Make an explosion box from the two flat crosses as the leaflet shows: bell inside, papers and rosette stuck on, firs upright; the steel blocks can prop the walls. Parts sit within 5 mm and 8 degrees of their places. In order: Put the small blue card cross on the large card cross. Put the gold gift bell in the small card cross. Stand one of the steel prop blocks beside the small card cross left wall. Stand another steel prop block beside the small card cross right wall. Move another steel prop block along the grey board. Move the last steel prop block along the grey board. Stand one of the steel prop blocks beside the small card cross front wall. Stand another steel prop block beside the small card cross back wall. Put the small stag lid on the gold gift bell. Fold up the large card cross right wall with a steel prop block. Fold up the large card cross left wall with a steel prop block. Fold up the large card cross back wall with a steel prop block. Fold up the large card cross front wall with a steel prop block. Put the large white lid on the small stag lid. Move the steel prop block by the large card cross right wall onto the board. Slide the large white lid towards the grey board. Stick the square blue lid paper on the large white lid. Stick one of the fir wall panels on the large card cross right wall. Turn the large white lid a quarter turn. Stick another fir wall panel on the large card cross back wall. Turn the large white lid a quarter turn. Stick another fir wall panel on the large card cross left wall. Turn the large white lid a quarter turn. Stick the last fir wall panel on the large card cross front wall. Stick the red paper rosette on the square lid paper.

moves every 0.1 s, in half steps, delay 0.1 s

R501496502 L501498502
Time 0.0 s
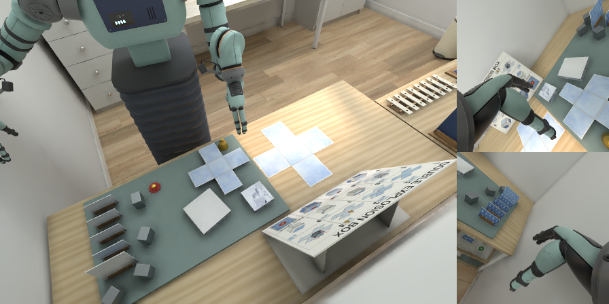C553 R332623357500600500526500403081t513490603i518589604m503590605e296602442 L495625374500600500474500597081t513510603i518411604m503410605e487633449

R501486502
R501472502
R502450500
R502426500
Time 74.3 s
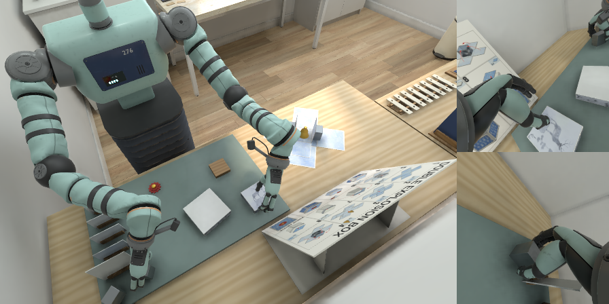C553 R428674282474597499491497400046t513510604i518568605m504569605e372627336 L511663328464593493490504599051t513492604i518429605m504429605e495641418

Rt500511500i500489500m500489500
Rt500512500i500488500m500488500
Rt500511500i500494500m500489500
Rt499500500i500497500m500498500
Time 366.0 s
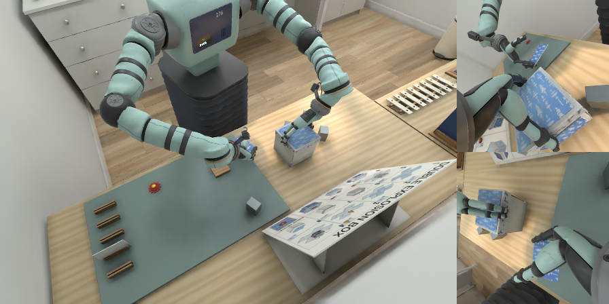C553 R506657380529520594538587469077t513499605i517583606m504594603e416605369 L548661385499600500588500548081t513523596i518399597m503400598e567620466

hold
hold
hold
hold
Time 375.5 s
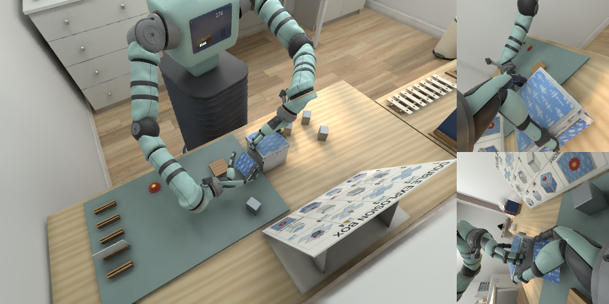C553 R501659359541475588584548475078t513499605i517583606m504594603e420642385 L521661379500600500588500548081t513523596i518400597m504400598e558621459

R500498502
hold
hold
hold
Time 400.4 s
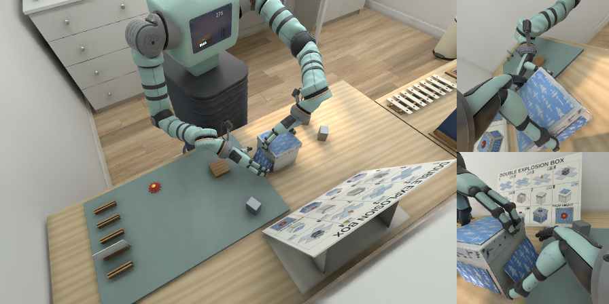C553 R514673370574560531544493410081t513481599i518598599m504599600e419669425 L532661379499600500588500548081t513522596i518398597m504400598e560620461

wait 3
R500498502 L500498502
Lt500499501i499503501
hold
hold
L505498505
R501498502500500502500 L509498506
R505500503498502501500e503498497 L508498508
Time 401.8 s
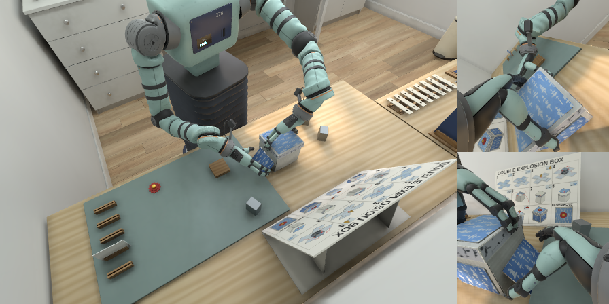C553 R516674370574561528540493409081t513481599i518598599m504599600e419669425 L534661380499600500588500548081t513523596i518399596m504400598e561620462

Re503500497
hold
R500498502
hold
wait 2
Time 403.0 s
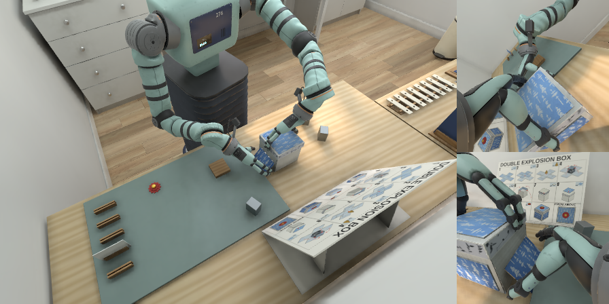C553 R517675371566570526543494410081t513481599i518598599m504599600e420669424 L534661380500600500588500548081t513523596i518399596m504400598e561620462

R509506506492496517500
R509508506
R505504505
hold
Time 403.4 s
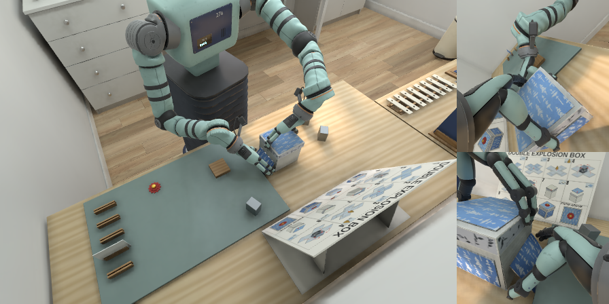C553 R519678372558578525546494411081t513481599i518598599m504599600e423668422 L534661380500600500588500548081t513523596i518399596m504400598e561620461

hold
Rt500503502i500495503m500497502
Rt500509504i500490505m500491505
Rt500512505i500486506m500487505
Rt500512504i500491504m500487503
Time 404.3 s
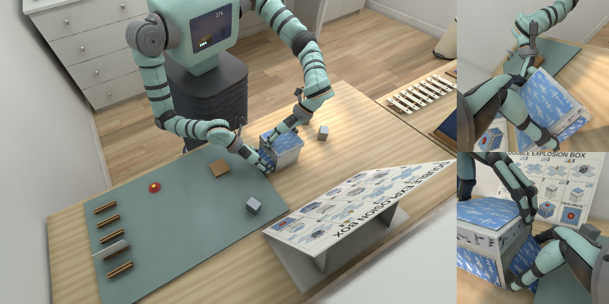C553 R519678372558578525545494411081t513488603i518589604m504586605e424668422 L534661380500600500588500548081t513523596i518399596m504400598e561620462

R500498502t500506502i500497501
Rm500499500
Ri500499500
hold
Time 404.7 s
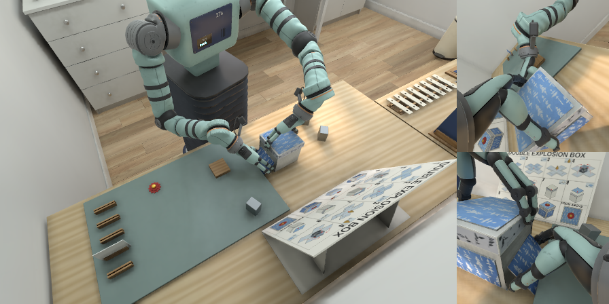C553 R519678372558578525545494411081t513489603i518587605m504585605e424668422 L534661380500600500588500548081t513523596i518399596m504400598e561620462

hold
hold
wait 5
R500494502501500496500
R498492501504502491500
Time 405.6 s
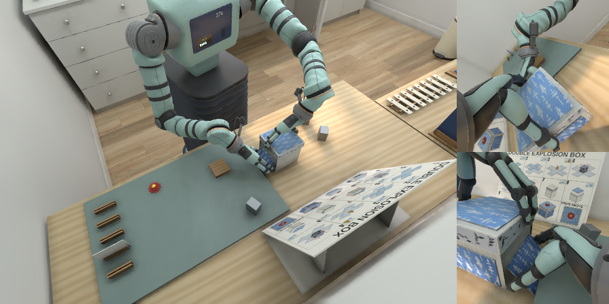C553 R519678372558578525545494411081t513488603i518587605m504585605e424668422 L534661380500600500588500548081t513523596i518399596m504400598e561620462

R496490501505502489500
R496490501505502487500
R496488499508500485500 L498498501
R496488499508500485500
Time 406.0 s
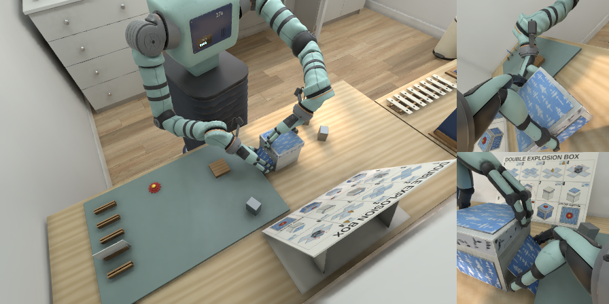C553 R518676372565572526544493410081t513489603i518587605m504586605e422668423 L534661380500600500588500548081t513523596i518399596m504400598e561620462

R494488499508500485500
R494488499508500485500
R492490498510500484500 L494498501
R491492496510500484500 L488498497
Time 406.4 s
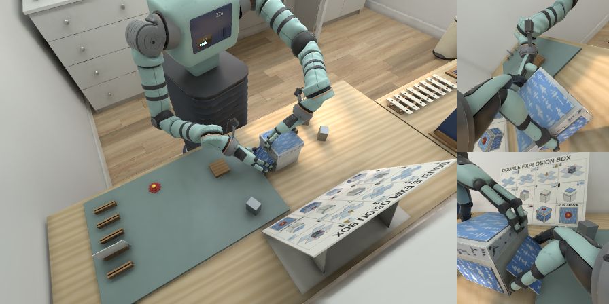C553 R518674372572562530543494410081t513489603i518587605m504586605e419668423 L534661380500600500588500548081t513523596i518399597m504400598e561620461

R489494495508500483500 L485498494
R487496495508500485500 L485498494
R485498494508500485500 L487498495
R485496494508500485500 L487498495
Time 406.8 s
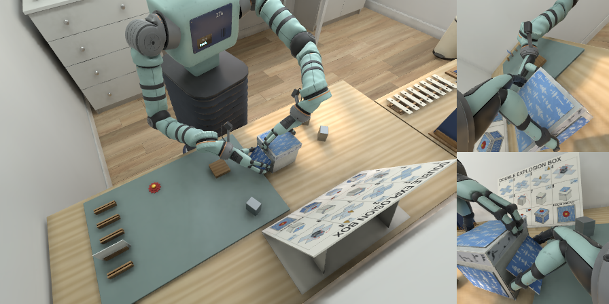C553 R516673370579551534543495410081t513489603i518587605m504586605e415668423 L531661379499600500588500548081t513523596i518399597m504400598e559620460

R485496492507500487500 L487498495
R487498493507500489500 L488498497
R492498498 L492498498
L498498501
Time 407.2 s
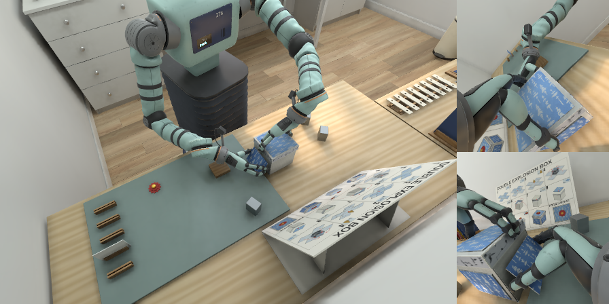C553 R513672369583541537542495409081t513489603i518587605m504586605e412667422 L528661377499600500588500548081t513523596i518399597m504400598e557620458

hold
Li501503502
hold
hold
R494496499501502496500 L496498501
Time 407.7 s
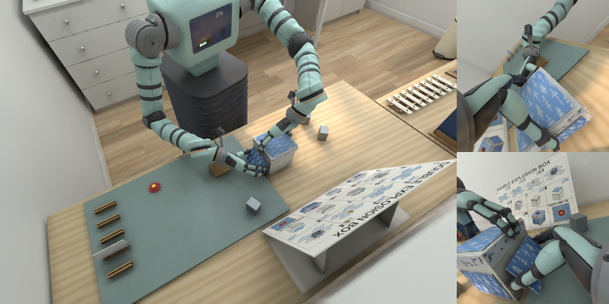C553 R512672369584540537542496409081t513489603i518587605m504586605e411667422 L528661377499600500588500548081t513523596i518399597m504400598e557620458

R491496496504502493500 L490498498
R489498495506500491500 L487498495
R487498493506500491500 L485498494
R487496493504502491500 L485498494
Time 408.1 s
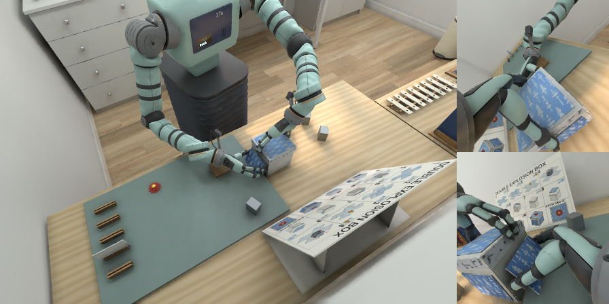C553 R510672367586535538541496409081t513489603i518587605m504586605e410667422 L526661376499600500588500548081t513523596i519399597m504400598e556619457

R489498495504502493500 L485498494
R494498499 L485498494
R498496501500500498500 L487498495
R500496502 L485498494
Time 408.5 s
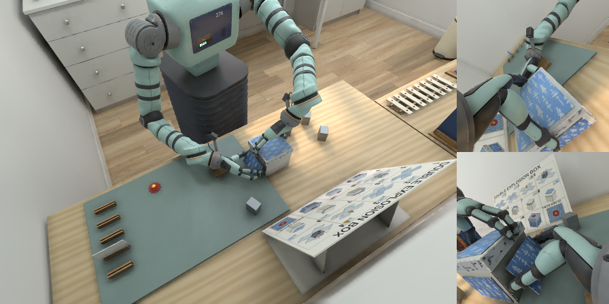C553 R509672366588530538540497409081t513489603i518587605m504586605e408667423 L523660374500600500588500548081t513523596i519399597m504400599e553619455

L481500494
L479502493
L479504493
L478506491t499496502i499502501m499500500
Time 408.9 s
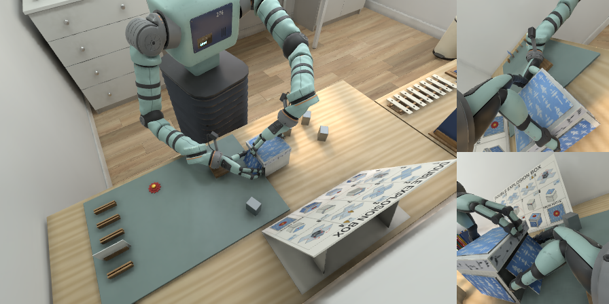C553 R509672367588530538541496409081t513489603i518587605m504586605e409667423 L521659373501600501588499548081t514524596i519400597m504400599e551617454

L478508491
L481510494
hold
Lm501501500
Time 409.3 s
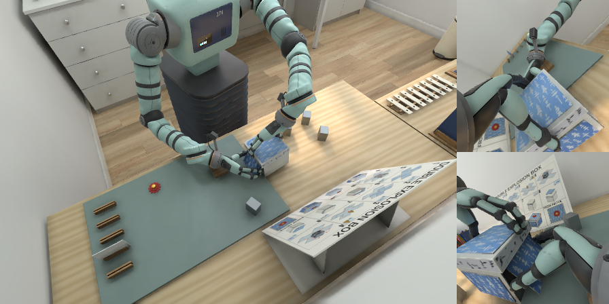C553 R509672367588530538541496409081t512489603i518588605m504586605e408667422 L519658372502600501588498548081t514523596i518400598m503400599e549616452

hold
hold
L492514498
L496514501
L499514504
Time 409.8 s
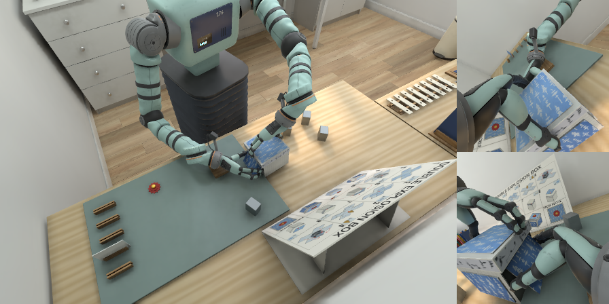C553 R509672367587530538541496409081t512489603i518588605m504586605e408667422 L520659372502600501588498548081t515523596i518400598m504400598e549616452

L503512505
L503510505m500501501
L504508507
L506508508
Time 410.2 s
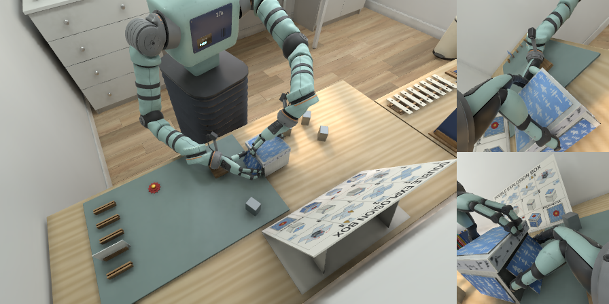C553 R509672366588530538540497409081t512489603i518588605m504586605e408667423 L521659373500600500588499548081t514523596i518399597m504399598e551617454

L508506508
L508504508
L508502508
Lt500497501i500504502
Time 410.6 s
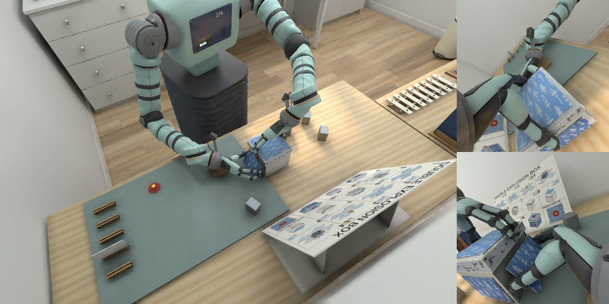C553 R508672366588530538540497409081t512489603i518588605m504586605e408667423 L523660374499600500588501548081t514522597i518398597m504399599e553619455

hold
hold
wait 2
R503500505500498500500
R504502507
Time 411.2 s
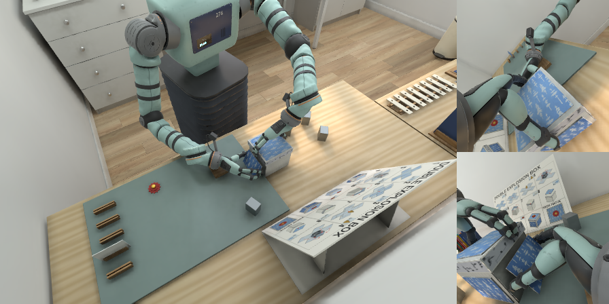C553 R509672366588530538541497409081t512489603i518588605m504586605e408667423 L523660375499600500588501548081t514522596i518398597m504399599e553619456

R504502507
R505502505t500504501i500501500
R503502503t500501500i500501500m500499500
Rt500499500m500501500
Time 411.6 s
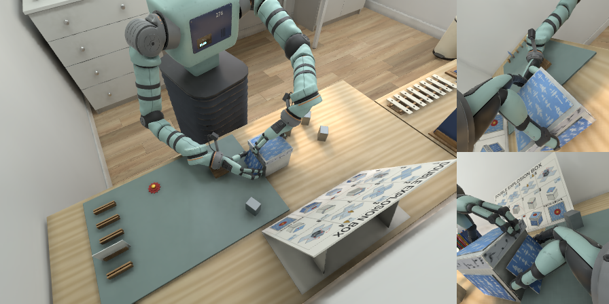C553 R510673367587530539541497409081t512490603i518589604m504586605e409667423 L523660375499600500588501548081t514522596i518398597m504399599e553619456

R500500502t500498500m500501500
Rt500498499i500501499m500502500
Rt500498499i500503499m500503500
R500496502t500496498i500507496m500506498 Li500505503m499500500
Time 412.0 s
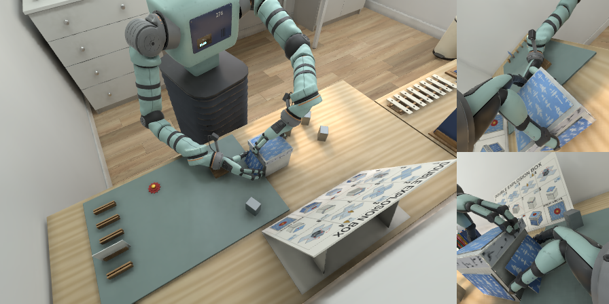C553 R510674367587530539541497409081t512486602i518588605m504588605e409667423 L523660375499600500588501548081t514522596i518398597m504399599e553619456

Rt500493496i500513493m500508497
Rt500495497i500507495
R490496498t500498499i500503498
R478494491
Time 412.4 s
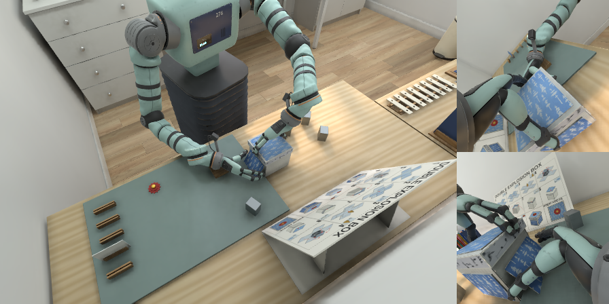C553 R509674367587530539541497409081t512481599i518597601m504595602e409667423 L523660375499600500588501548081t514522596i518398597m503399598e553619456

R473498502500500502500i500499500
R473506520497500505500t500502500
R474514539496498507500
R477518554496498507500
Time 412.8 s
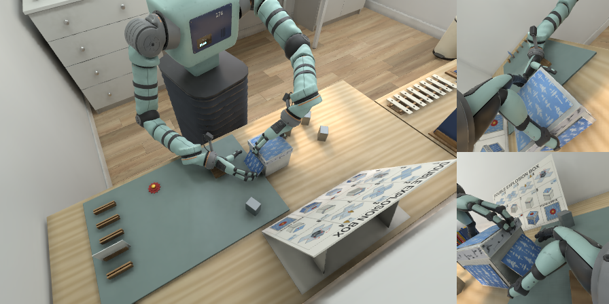C553 R503675369587533538541497409081t513483600i518595601m504596602e404667424 L523660375499600500588501548081t514522596i518398597m503399598e553619456

R486514550497500505500
R494508536497500503500
R503502523
R512496517500500502500
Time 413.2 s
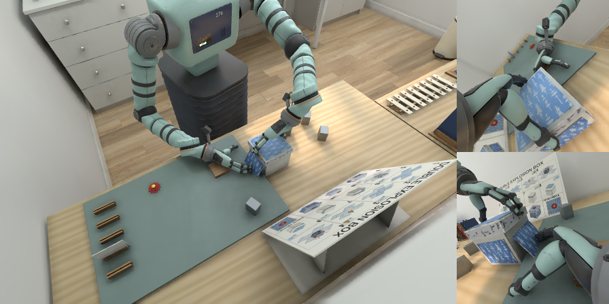C553 R501678378585537537542496409081t513484600i518595600m504596602e400667432 L523660375499600500588501548081t514522596i518398597m503399598e553619456

R518494512
R516492510
R514492509
R512494509
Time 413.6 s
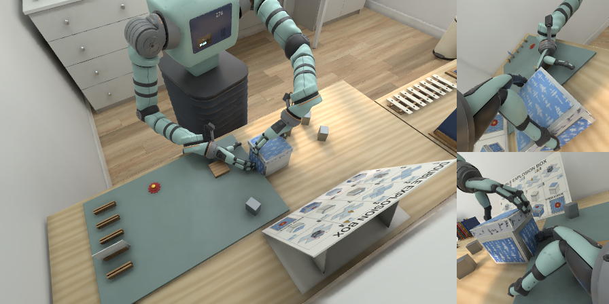C553 R504677380585538537541496409081t513484600i518595600m504596602e402668434 L523660375499600500588501548081t514522596i518398597m503399598e553619456

hold
R503498505 Li499505502m501502500
Ri501499501e508502502
R501498502500498500500
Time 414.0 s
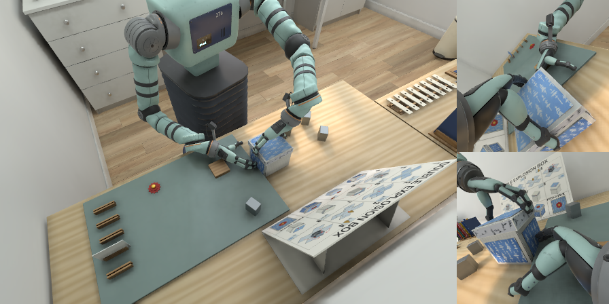C553 R505677381585537537541496409081t513484600i517596600m504596602e403669435 L523660375499600500588501548081t514522596i517399597m503399598e553619456

hold
Ri501498501
R501496502
Lt500497502i500505503m499500501
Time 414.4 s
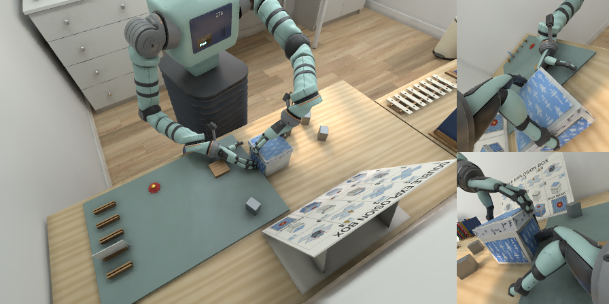C553 R505677381585537538542496409081t512484600i518595601m504596602e404669435 L523660375499600500588501548081t514522596i517399597m504400598e553619456

hold
hold
R503498505
R505498505
hold
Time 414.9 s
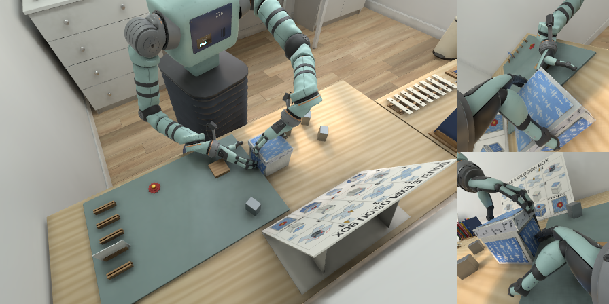C553 R506677381585537538542496409081t512484600i518595601m504596602e404669435 L523660375499600500588501548081t514522596i517399597m503399599e553619456

hold
hold
R503496503
R505496505
R503498505
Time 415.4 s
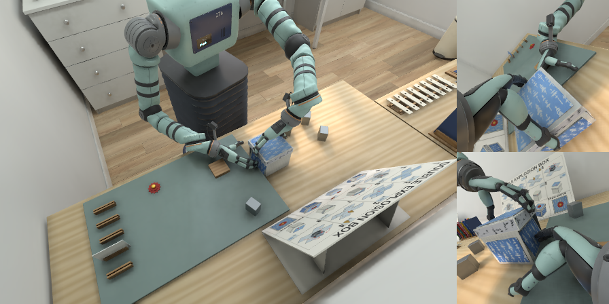C553 R506677381585537538542496409081t512484600i518595601m504596602e404669435 L523660375499600500588501548081t514522596i517399597m503399599e553619456

hold
hold
R498496500m500499500
R496496499
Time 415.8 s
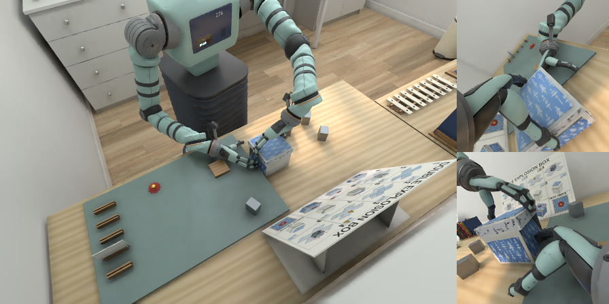C553 R506677382585537538542496409081t512484600i518595601m504596602e405669435 L523660375499600500588501548081t514522596i517399597m503399599e553619456

R496498499
R494498499 L500498502
R494496499i499500500
R494496499
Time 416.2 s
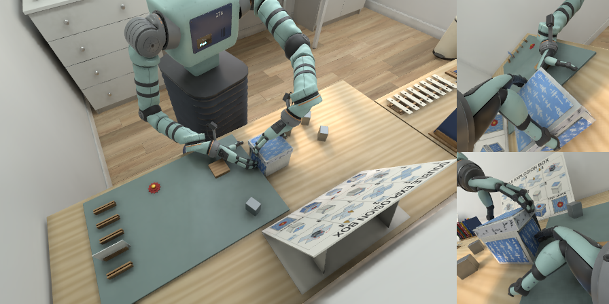C553 R506677381585537538542496409081t512484600i518595601m504596602e404669435 L523660375499600500588501548081t514522596i517399597m503399599e553619456

R494498499
R496498499
hold
R500496502
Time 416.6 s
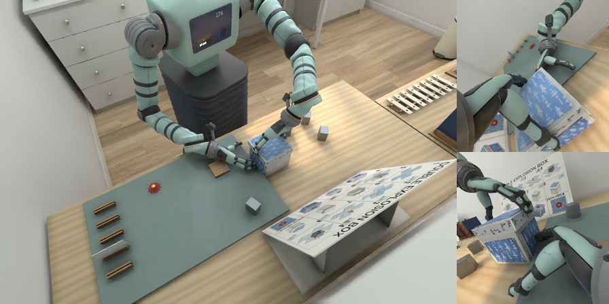C553 R504677380585537538542496409081t512484600i517595601m504596602e403668434 L523660375499600500588501548081t514522596i517399597m503399599e553619456

hold
hold
Ri501500500
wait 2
L501500502
L502500500t501498501i501505502m500501500
L502498499
L502498499
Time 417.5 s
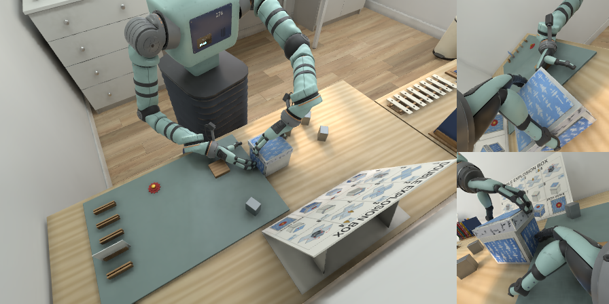C553 R504677380585537538542496409081t512484600i518595601m504596602e403668434 L523660374499600500588501548081t515523596i518399597m503399599e553619455

R501498502
R503498503
R505496503
R505496503
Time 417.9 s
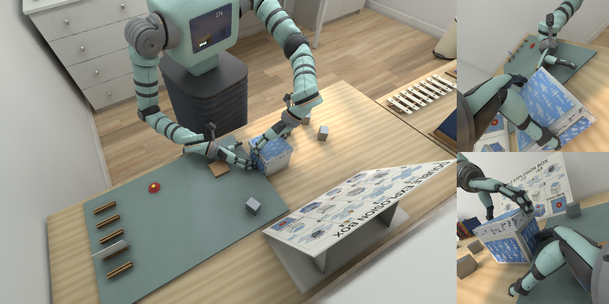C553 R505677380585537538542496409081t512484600i518595601m504596602e403669434 L524660374499600500588501548081t515523596i519399597m503399599e552618455

hold
hold
hold
R501498502
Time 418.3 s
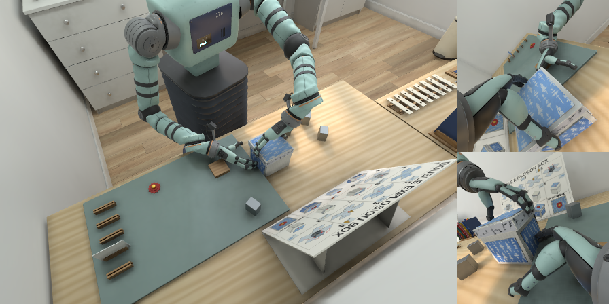C553 R505677381585537537542496409081t512484600i518595601m504596602e404669434 L524660374499600500588501548081t515523596i519399597m503399599e552618455

hold
hold
R501496504
hold
